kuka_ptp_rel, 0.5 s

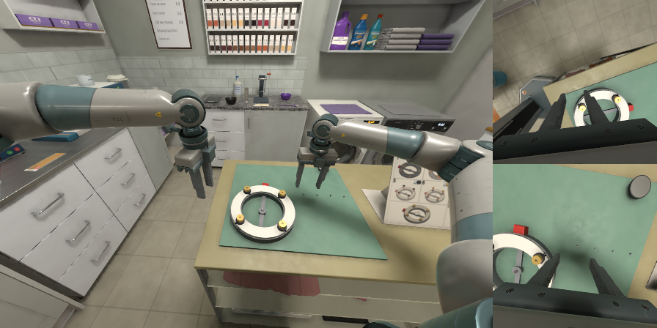R joints 90 64 -89 106 -89 91 62, 561 -404 934, -1 1 -100, -33 -94 -1, 74. L joints 109 18 -98 105 -74 83 -37, 538 6 1038, 1 -1 -100, 86 -52 1, 45. Torso joints 677. Base. Camera 140 -25 1417, 78 -20 -60, -26 -97 0

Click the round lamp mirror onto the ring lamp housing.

R: PTP_REL {A1 -0.75, A2 -3.89, A3 0.87, A4 -25.31, A5 -0.66, A6 0.04, A7 -21.44}
L: PTP_REL {A1 5.07, A2 12.73, A3 2.08, A4 12.81, A5 4.52, A6 2.75, A7 0.61}
